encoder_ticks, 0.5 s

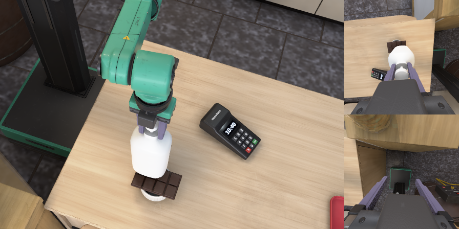R joints 92 20 -77 83 -90 103 -116, 415 9 302, 0 0 -100, 0 -100 0, 80. L joints 42 82 -24 79 80 -107 -8, 381 573 280, 0 0 -100, 0 -100 0, 32. Torso joints 840. Camera 729 685 1063, -45 -9 -89, -31 95 6
3091,2271,1172,2991,1022,3225,723,80,2526,2983,1774,2942,2962,836,1952,32,840

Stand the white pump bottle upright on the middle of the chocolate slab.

3091,2273,1172,2998,1023,3226,727,80,2715,2819,1704,2709,2763,819,1816,0,840
